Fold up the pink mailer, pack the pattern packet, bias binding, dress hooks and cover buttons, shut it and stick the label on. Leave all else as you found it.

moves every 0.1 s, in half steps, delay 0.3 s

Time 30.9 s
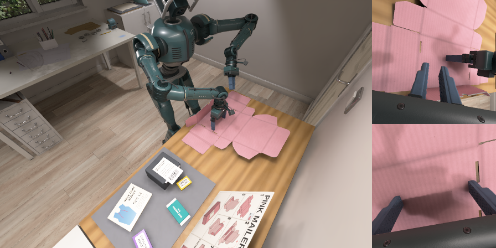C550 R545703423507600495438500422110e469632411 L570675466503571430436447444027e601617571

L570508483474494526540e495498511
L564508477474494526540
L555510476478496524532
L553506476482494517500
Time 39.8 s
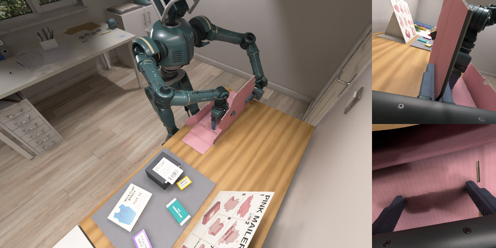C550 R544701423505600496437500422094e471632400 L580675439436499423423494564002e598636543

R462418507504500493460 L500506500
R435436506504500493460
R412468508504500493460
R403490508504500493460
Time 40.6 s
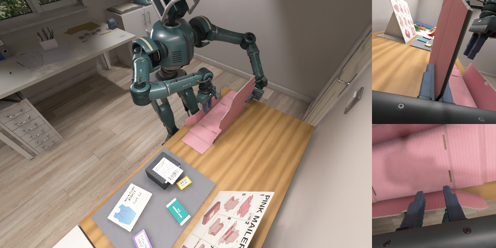C550 R521676426516599499438509422022e444621393 L579675439436499423423493564002e598636543

R428552502504500493500e407516517
R459580498503500495500
R484596495502500497500
R499594490
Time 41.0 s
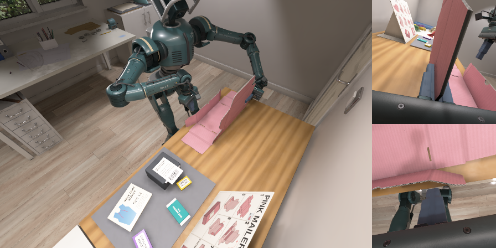C550 R502681427522598502439515422000e421624395 L579675439436499423423493564002e598636543

R504566474
R509528459
R518502450500500500500
R530492448501500503500
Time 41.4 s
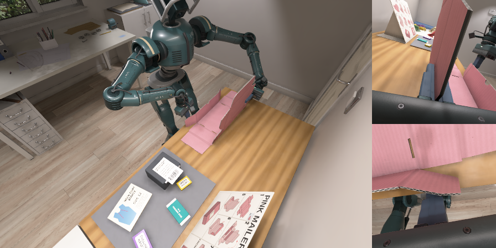C550 R500699425523597503439517422000e418631397 L579675439436499423423493564002e598636543

R546490458502500504500
R557488470502500504500e555496487
R562490487504500505500e567494488
R562492503506500509500
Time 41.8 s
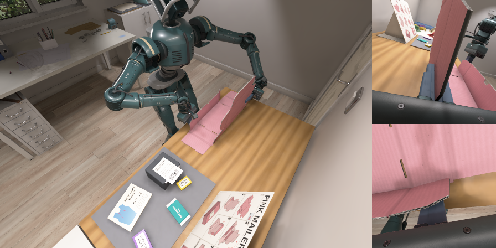C550 R506699415521598504439517422000e422630396 L580675439436499423423493563002e598636543

R558494520508500510500 L500506500503502499500
R553496536510500511500
R540500549510500511500
R526504556510500511500
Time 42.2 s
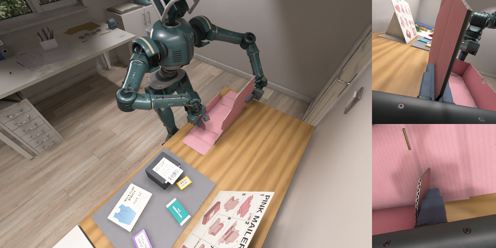C550 R518697415516598509438517423000e437630394 L580675439437499423423493563002e598636544

R508508562510500511500
R493508560508500510500
R492506540
R496496514
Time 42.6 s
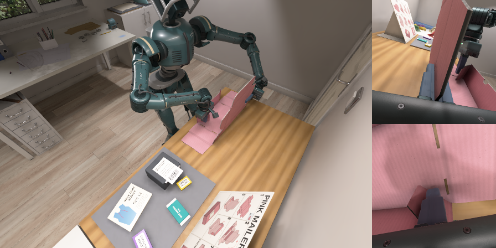C550 R524697426508598516437517424000e449632394 L580675439436499423424493564002e598636543

R506458499e502472497
R511416490501500498500
R511396479504500493500
R504404464509500486500
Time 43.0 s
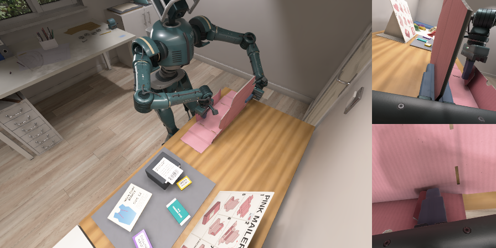C550 R523695431505598517437517425000e451631394 L579675439436500423424493564002e598636543

R492436438516500479500
R482470413520498472500
R476494400520498468500
R473502400520498468500
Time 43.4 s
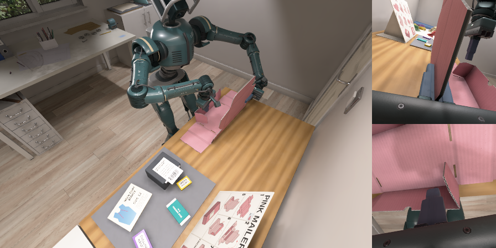C550 R524676423514596523439527426000e443624393 L579675439436499423424493564002e598636543

R474506399521498466500
R479508399521496466500
R494516401520496468500e484522507
R513526411519498470500e519526500
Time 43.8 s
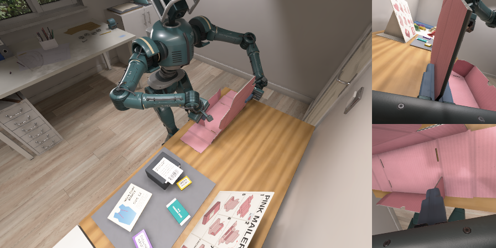C550 R519675402536586537449551431000e425629395 L579675439436499423424493564002e598636543

R544540431520498468500
R569550451519498470500
R585556463512498477500
R583554470506498487500
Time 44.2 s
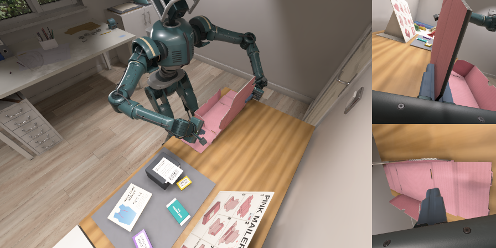C550 R521680384553568550465572440000e427636395 L579675439436499423423493564002e598636543

R555534485
R524514496501500498500
hold
hold
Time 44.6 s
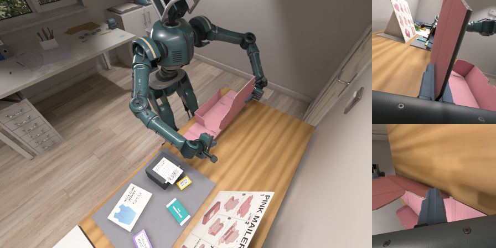C550 R536690377560558555475579445000e448644397 L580675439436499423423493564002e598636543

hold
hold
hold
R502500501
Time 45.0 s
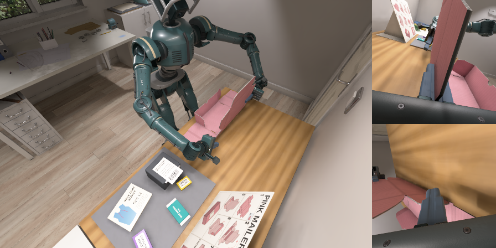C550 R536690377560558555475579445000e448644397 L579675439436499423423493564002e598636543

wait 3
R502512527
R503524552498500499500
R498528560494500494500e449510499
R491520551492498490500
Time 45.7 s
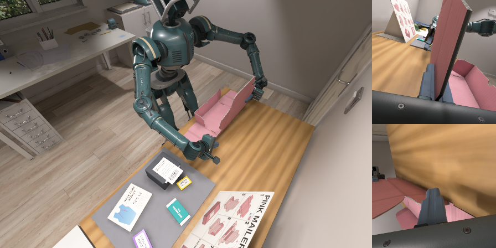C550 R537691379560558555475579445000e447645397 L579675439436499423423493564002e598636543

R479510548486498482500
R470502547481498478500
R472504551477502483500
R480504551474506493500
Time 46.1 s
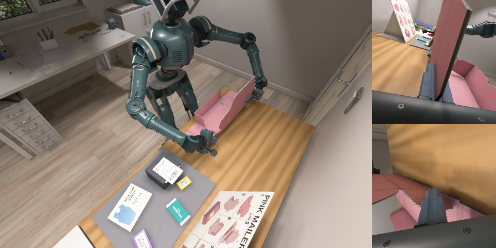C550 R535694390565556551481577439000e435646397 L579675439436500423424493564002e598636543

R490506550472508506500
R500498540473514513500
R507498538473516516500
R513498536473516516500
